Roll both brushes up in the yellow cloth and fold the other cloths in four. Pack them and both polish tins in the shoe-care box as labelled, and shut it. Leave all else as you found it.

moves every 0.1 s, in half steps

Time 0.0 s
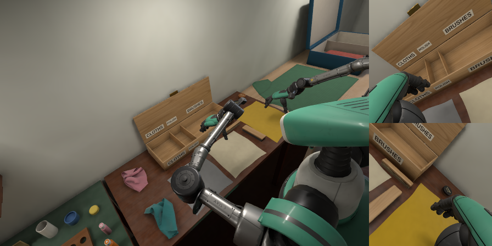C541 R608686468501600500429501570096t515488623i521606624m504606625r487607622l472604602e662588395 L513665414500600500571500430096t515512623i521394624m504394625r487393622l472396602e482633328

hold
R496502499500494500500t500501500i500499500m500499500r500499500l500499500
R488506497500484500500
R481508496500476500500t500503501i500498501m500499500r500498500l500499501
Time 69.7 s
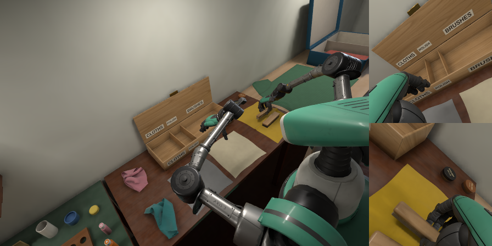C541 R605712495507599492435511575017t516532624i521565625m504564625r487562622l472562609e641605425 L513665414500600500571500430096t515512623i521394624m504394625r487393622l472396602e482633328

R517500477500494502500
R523500470500492500500
R526498469500492500500
R524498468500492500500
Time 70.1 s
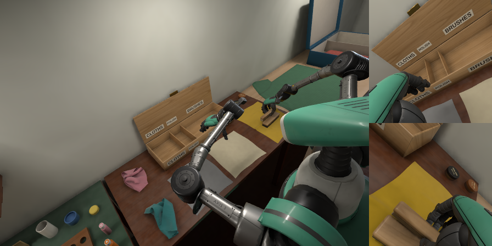C541 R610712489507600493431510571017t516532624i521565625m504564625r487562622l472562609e647604422 L513665414500600500571500430096t515512623i521394624m504394625r487393622l472396602e482633328

R520500474498494500500
R515500479
R509504488500498500500
R506506493
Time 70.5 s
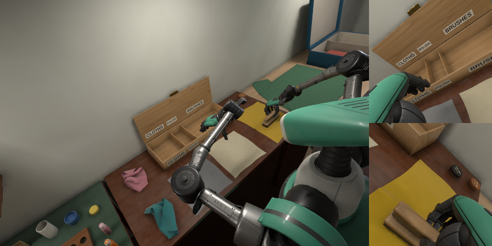C541 R612713486507599493429510570017t516532624i521565625m504564625r487562622l472562609e651604419 L513665414500600500571500430096t515512623i521394624m504394625r487393622l472396602e482633328

R503508497
R502510498
Rt498509498
hold
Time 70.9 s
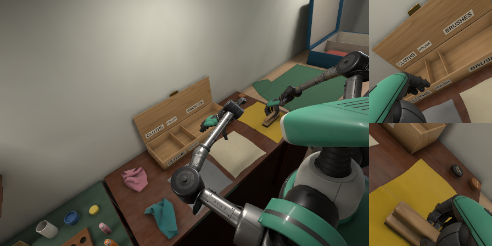C541 R612714486507600493429510570016t515532624i521564625m504563624r487562622l472562609e652604419 L513665414500600500571500430096t515512623i521394624m504394625r487393622l472396602e482633328

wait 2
R500502498
R500500500
hold
Rt499507498i500496499m500499500
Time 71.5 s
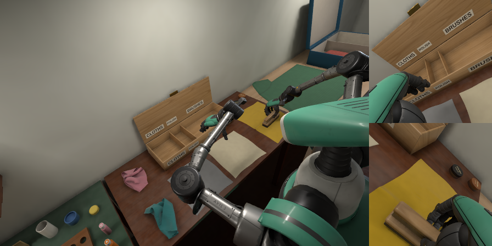C541 R612714486507599493429510570016t515532624i521564625m504563624r487562622l472562609e652604419 L513665414500600500571500430096t515512623i521394624m504394625r487393622l472396602e482633328

Rt500502499i500499500r500499500
Rt500499500i500501500m500501500r500501500l500501500
Rt500499500i500502500l500502500
Rt500499500i500502500m500502500r500502500
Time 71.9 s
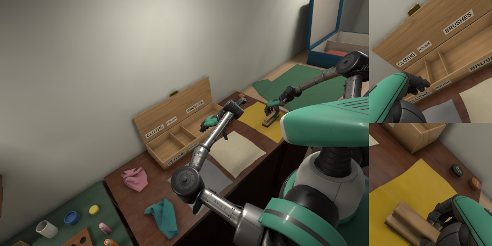C541 R613714486507599493429510570019t515531624i521565625m504564624r487562622l472563609e652604419 L513665414500600500571500430096t515512623i521394624m504394625r487393622l472396602e482633328

Rr500502500l500502500
Rt500498500i500502500m500503500r500503500l500502500
Rt500494500i500505500m500504500r500507500l500508500
Rt500494500i500505500l500509500
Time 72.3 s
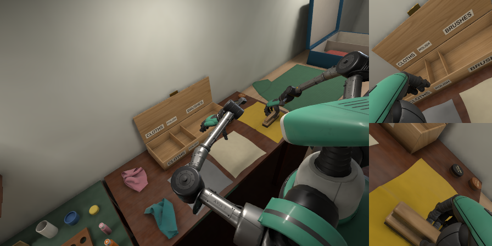C541 R613714486507599493429510570022t515529624i521567625m504566624r487565622l472565609e652605419 L513665414500600500571500430096t515512623i521394624m504394625r487393622l472396602e482633328

Rm500503500r500505500
R500498500t500497500i500502500m500503500r500503500l501504500
R500492500t501497500r500503500
R500482498t501496501i500502501m500503501r500503500l500503500
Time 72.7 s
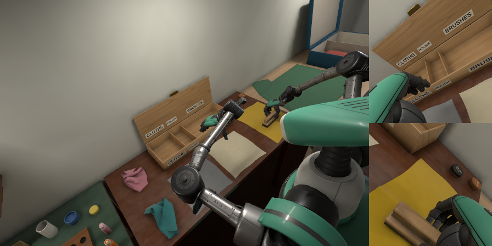C541 R613714486507599493429510570032t514524624i521572625m504571625r487571622l472574609e651604419 L513665414500600500571500430096t515512623i521394624m504394625r487393622l472396602e482633328

R500472498m500503501
R500462498t500497500i500502500m500503500r500502500l500503500
R500456500m500502500
R500456500
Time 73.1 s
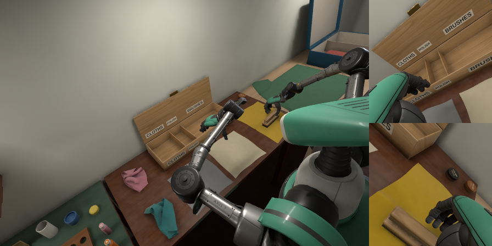C541 R612707486507600493429510570039t515520624i521574625m504574625r487574622l472577609e651599417 L513665414500600500571500430096t515512623i521394624m504394625r487393622l472396602e482633328

R500464500t500499500i500501500m500501500r500501500l500501500
R500472498r500501500
R500484500
R500492500
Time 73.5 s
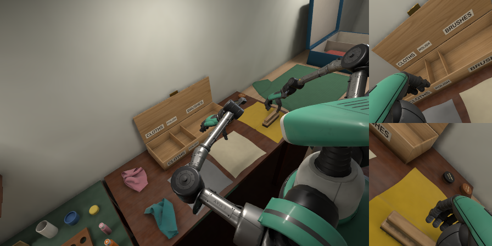C541 R612701486507600493429510570041t515519624i521575625m504575625r487575622l472578610e650596414 L513665414500600500571500430096t515512623i521394624m504394625r487393622l472396602e482633328

hold
hold
hold
R498500500
R490502498503498505500
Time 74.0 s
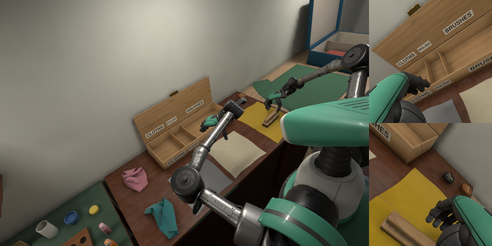C541 R612701486507600493429510570041t515518624i521575625m504575625r487576622l472578610e650596414 L513665414500600500571500430096t515512623i521394624m504394625r487393622l472396602e482633328

R480502497508498510500
R468502495512498517500e533520491
R459502493518498520500e537524490
R449502488519498523500e543532491
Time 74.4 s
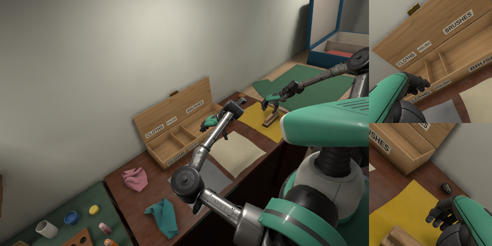C541 R606701485497600501428497569041t515518624i521575625m504575625r487576622l472578610e656599413 L513665414500600500571500430096t515512623i521394624m504394625r487393622l472396602e482634328

R440502482522500521500e547540490
R434504475520502519500
R428508465515502514500
R422508454510500509500e537562498
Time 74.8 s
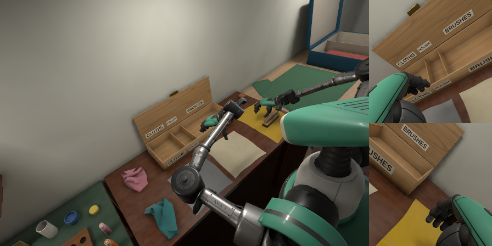C541 R591702480483597515430477568041t515518624i521575625m504575625r487576622l472578610e665608412 L513665414500600500571500430096t515512623i521394624m504394625r487393622l472396602e482633328

R416510436506496501500e533570501
R411510414499488496500e525574506
R411508398496478491500e512568511
R412502381493468486500e505564513
